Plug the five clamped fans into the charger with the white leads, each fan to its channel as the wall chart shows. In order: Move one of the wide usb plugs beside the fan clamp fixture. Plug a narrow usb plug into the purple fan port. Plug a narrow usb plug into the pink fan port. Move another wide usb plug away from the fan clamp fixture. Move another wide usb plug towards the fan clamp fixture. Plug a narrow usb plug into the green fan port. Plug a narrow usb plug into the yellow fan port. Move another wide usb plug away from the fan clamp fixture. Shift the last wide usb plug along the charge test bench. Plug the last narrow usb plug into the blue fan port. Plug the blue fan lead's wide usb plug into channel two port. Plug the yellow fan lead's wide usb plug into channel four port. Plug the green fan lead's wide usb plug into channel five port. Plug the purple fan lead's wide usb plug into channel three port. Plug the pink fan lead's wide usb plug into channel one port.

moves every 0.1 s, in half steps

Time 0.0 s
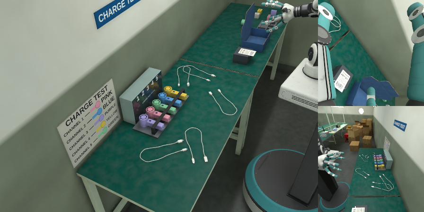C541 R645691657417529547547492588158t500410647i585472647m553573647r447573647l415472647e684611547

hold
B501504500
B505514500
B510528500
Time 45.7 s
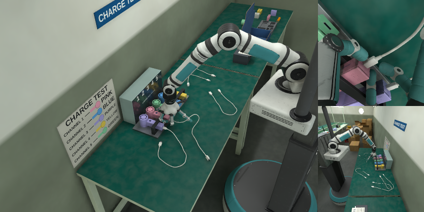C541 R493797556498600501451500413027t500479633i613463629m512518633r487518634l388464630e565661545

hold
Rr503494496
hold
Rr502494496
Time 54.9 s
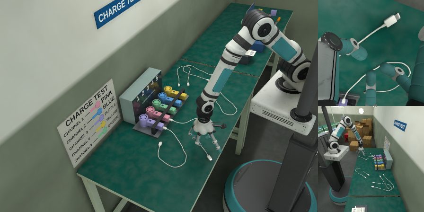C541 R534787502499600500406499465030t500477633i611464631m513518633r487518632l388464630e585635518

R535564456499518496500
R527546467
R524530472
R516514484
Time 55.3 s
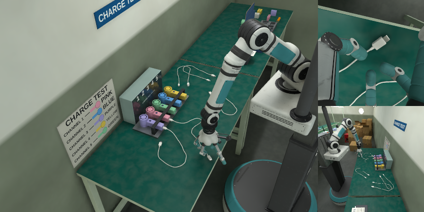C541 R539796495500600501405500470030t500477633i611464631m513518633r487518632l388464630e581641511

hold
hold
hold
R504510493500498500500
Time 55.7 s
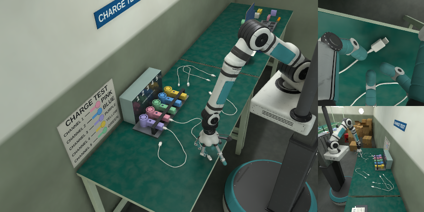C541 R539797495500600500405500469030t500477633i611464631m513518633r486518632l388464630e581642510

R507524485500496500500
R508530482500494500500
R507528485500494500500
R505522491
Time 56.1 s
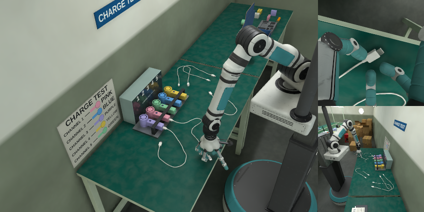C541 R540803491500600501406501466030t500477633i611464631m513518633r486518632l388464630e578646507

R505518497499498502500
R503516499
R502514501
R502508501
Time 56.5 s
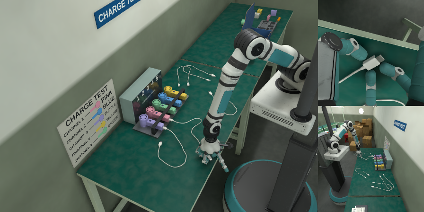C541 R541806491500600500406500465029t500477633i611464631m513518633r486518632l388464630e577649506

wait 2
Rt500502500m499498500r501499500
Rt500505500m497496500r503496500
hold
Rt500504500m497496500r503496500
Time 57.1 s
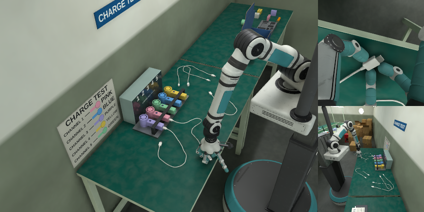C541 R541806491499600500406500465022t500481632i611464631m511515632r488515632l388464630e577649505

Rt500504500m497496500r503496500
Rt500504500m497496500r503496500
Rt500499500m499498500r503496500
Rt500501499i501500499m499499499r501499499l501500500
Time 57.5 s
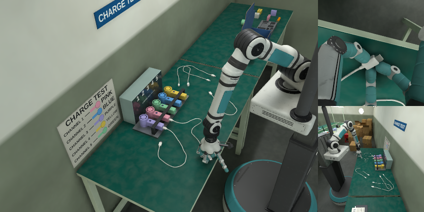C541 R541806491499600500406499465016t500483633i611464631m509513633r491513633l388464630e577649506

Rt500503497i498501502m499498497r501498497l503501503
Ri495501504m499498498l506502505
R502498501t500504498i494502505l505502504
R502494501i494502504m499497499r501498499l505502504
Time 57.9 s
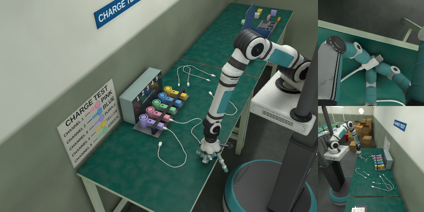C541 R541807491500600500406500465015t500484632i607465635m509513632r491513632l392465634e577649505

R502488501i494502504l506502505
R502482501i494502504r501497499l506502505
R502478501i494502504m499497498l506501504
R502474501i493502504l502500501
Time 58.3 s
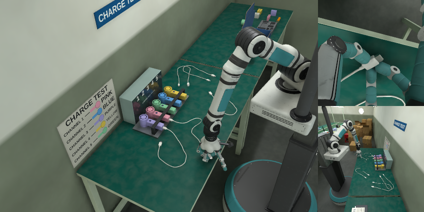C541 R541803491499600500406500465015t500484632i600468639m509513633r491513633l398467639e578647506

R502470501
R502478501i496501502l502501501
hold
Rl504501502
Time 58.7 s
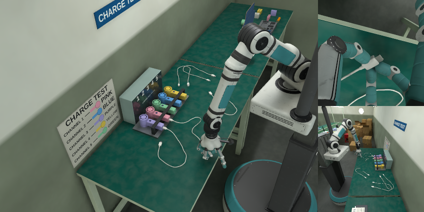C541 R541799491499600500406500465015t500484632i594469642m509513633r491513633l401468640e580644507

Rl504501502
R499498497m499496497r501496497
R489498482500506500500t500506497m498494496r502494496l503501502
R476498463501512498500t500507496i497501501m497493495r503494495l504502502
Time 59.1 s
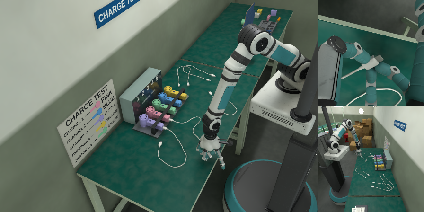C541 R539799488500600500405500468015t500484632i594469642m509513632r491512632l405469642e580644506

R465498445501518498500i496501502l505502502
R457498432498524499500
R455498425498526499500l503501501
R455498425500528500500
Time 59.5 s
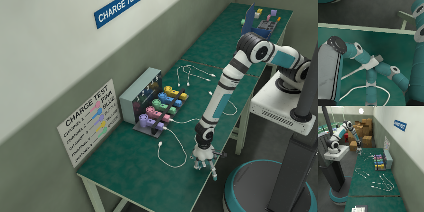C541 R529799473501600500401501485015t500484632i590470644m509513632r491513632l410471644e578650500

R453498424500528500500
R452496426499528502500i499501501r502493496
R453496429499528502500
R458498432499528502500
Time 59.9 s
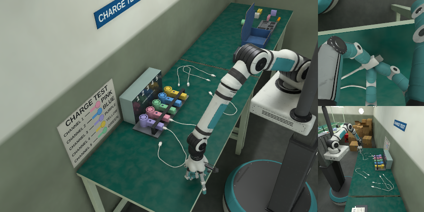C541 R519799458501600501400501506015t500484632i590471645m508513632r491512633l411471644e577658493

R468508448497522501500
R479518466497512501500
R492524487499506502500
R499526497499502502500
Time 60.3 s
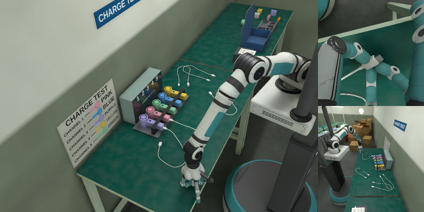C541 R515804451500600501401500515015t500484632i589471645m508513632r491512633l411471644e575666489

R500516500
hold
hold
R503504503
Rt500505497m499495497r501495497l501501501
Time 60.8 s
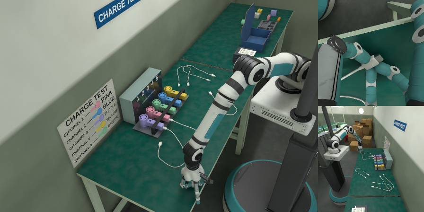C541 R515805451500600501401500515015t500484632i589471645m508513632r491512633l409470643e574668489

Rt500502499m499498499r500498499l501500500
Rt500499500m500501500r500501500l501500500
Rl501500500
Rt500499500m501501500r499501500l500500501
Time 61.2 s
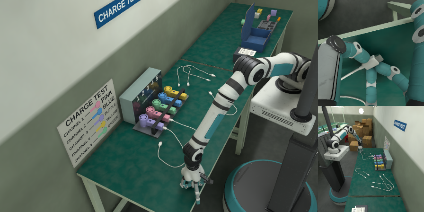C541 R515805451500600501401500515017t500483632i589471645m509514633r491513633l408470643e574668489

Rt500499500r499501500
Rt500497500i503499499m503503500r497503500l499500500
Rt500494500i510497495m504505500r496505500l495498497
Rt500495500i513496492l488496493
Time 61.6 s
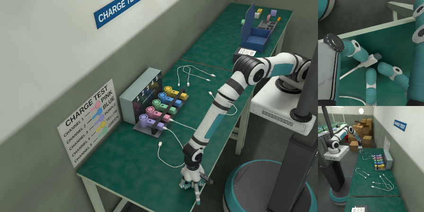C541 R515805451500600501401500515026t500479633i595469643m511517633r488517633l406469642e574668489

Ri512496492l485495491
Ri511496492l483494488
Ri511496491m501500500l487496489
Rl494498494
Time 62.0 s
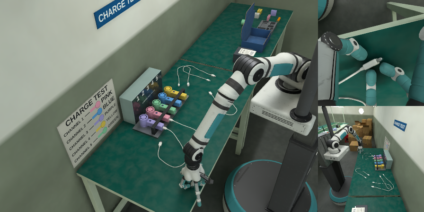C541 R515805451500600500401500515030t500477633i609465633m513519633r487519633l388463629e574668489

Rl499500499
Ri503499498
hold
Rl497499497
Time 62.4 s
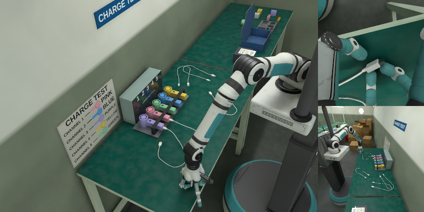C541 R515805451500600500401500515030t500477633i613463629m513518633r487519633l389464631e574668489

hold
hold
hold
R501476503
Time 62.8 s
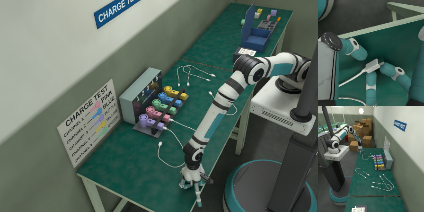C541 R515805451500600500401500515030t500477633i611464631m513518633r487519633l389464631e574668489

R505456510500498500500
R512460542501492496500
R520478576504486493500
R526488603503482490500
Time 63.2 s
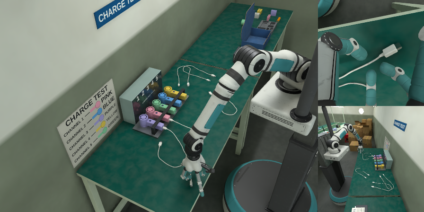C541 R518798462503600502400503508030t500477633i611464631m513518633r487519633l389464631e575660494

R530492617503480490500
R534494624503480490500
R534492626501482490500
R532492625501484490500
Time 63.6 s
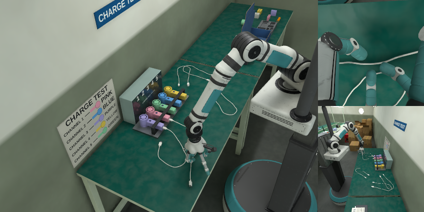C541 R525797489510599503401510494030t500477633i611464631m513518633r487519633l389464631e574652506

R532492623501484490500
R532492623499486491500
R534494624496488492500
R534494624495490494500
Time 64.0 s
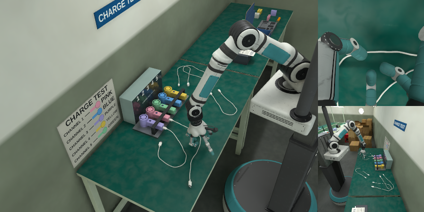C541 R532796515515599501403515483030t500477633i611464631m513518633r487519633l389464631e574646521

R534492624497490495500
R534492624497492497500
R534492624494494498500
R534492624494494500500
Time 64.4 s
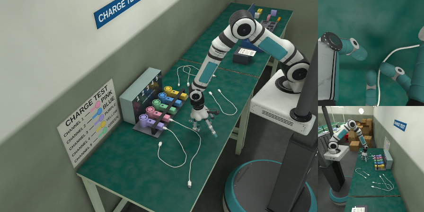C541 R538794541517598498404516477030t500477633i611464631m513518633r487519633l389464631e576643537

R534492624495494503500
R536492625497496503500
R534492624498496506500
R534492624498494508500
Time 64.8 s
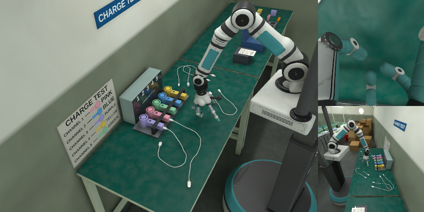C541 R545793568514599494404512473030t500477633i611464631m513518633r487519633l389464631e581641554

R534492624499494508500
R534492624501494509500
R534492624501494509500
R534492624503492509500
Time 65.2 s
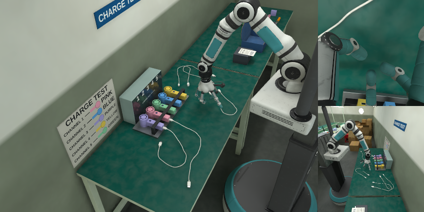C541 R552792594508600494405505468030t500477633i611464631m513518633r487519633l389464631e588640569

R535492622505490510500
R533492615507490511500
R529496606508492509500
R524508589506494506500
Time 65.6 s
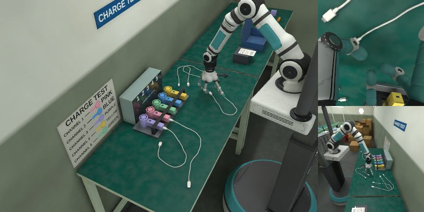C541 R559791618501600498407500462030t500477633i611464631m513518633r487519633l389464631e596641580

R521520572505494504500
R515524553
R511522537
R507512519
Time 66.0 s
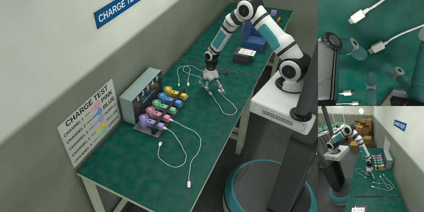C541 R562796629500600499408499460030t500477633i611464631m513518633r487519633l389464631e597647587

hold
hold
hold
R503512490502506501500
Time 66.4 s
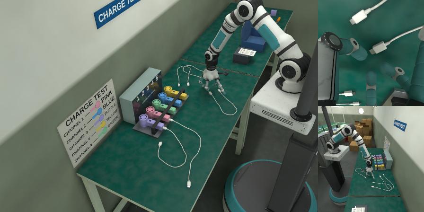C541 R561796629500600500408500461030t500477633i611464631m513518633r487519633l389464631e597647588

R504526482502510501500
R503532478500512500500
R502528480500512500500
R504524487500508500500
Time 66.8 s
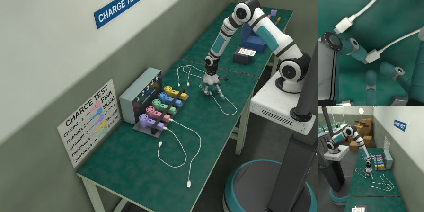C541 R562803625500600500405500468030t500477633i611464631m513518633r487519633l389464631e595650588

R504518493
R501516498
R500514500
R502508501
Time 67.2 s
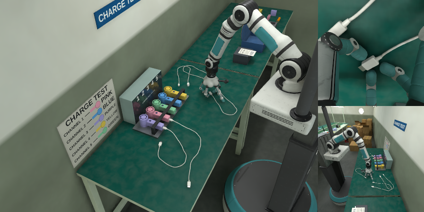C541 R562807624500600500405500469030t500477632i611464631m513518632r487519632l389464631e593653589

hold
Rt500501500m499499500r500498500
Rt500505500m497496500r502496500
hold
Rt500504500m497496500r503496500
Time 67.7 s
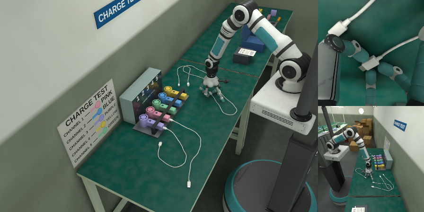C541 R562807624500600500405500469022t500481632i611464631m511515632r489515632l389464631e593653590

Rt500504500m497496500r503496500
Rt500504500
Rt500502500m497497500r503496500
Rt500500499m499500499r500499499l499500499
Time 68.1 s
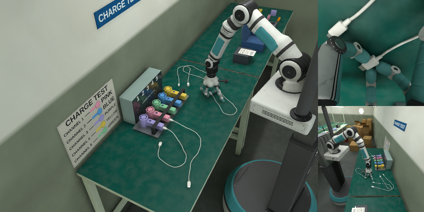C541 R562806624500600500405500469016t500483633i611464631m509513633r491513633l389464631e593653590

Rt500502498i499500501m498498498r501498498l501500501
Ri496501504m499498498l504501504
Rt500503499i494502505l505502504
R503496499i493502506r501498499l506502505
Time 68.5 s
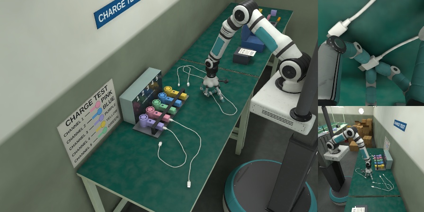C541 R562807624500600500405500469016t500484632i609465633m509513632r491513632l392465634e593653590

R503490499
R503484499t500503498i494502505l506502505
R503478499
R502472501
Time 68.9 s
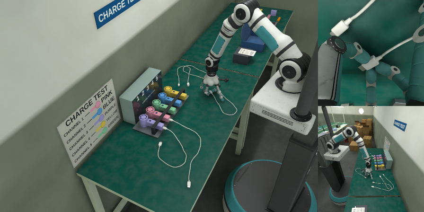C541 R562803624500600500405500469015t500484632i603466638m509513632r491513632l398467638e594651589

R502470501
R502480501
hold
hold
hold
